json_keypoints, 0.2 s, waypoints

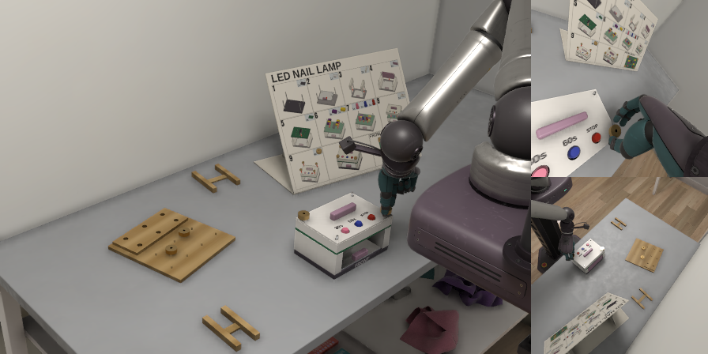R 374 -121 113, 0 0 -100, 53 -85 0, 26, tips 16 26 124, 23 67 125, 6 68 125, -10 42 59, -22 40 53. Base. Camera -356 961 891, 62 -61 -49, -69 -73 3
{"arm": {"points": [374.2, -120.8, 232.9, 362.3, -101.2, 112.8, 386.5, -140.4, 112.9], "thumb": [15.7, 26.1, 124.2], "index": [23.4, 66.8, 124.9], "middle": [5.8, 67.6, 125.1], "ring": [-9.6, 41.5, 59.3], "little": [-21.5, 40.1, 53.3]}, "base": [0.0, 0.0, 0.000]}

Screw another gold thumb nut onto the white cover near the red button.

{"arm": {"points": [373.8, -120.6, 232.9, 351.3, -122.1, 112.8, 397.5, -119.5, 113.0], "thumb": [15.5, 26.8, 124.2], "index": [23.4, 67.5, 124.9], "middle": [5.7, 67.1, 125.2], "ring": [-9.6, 41.3, 62.1], "little": [-20.7, 38.2, 57.4]}, "base": [0.0, 0.3, 0.000]}
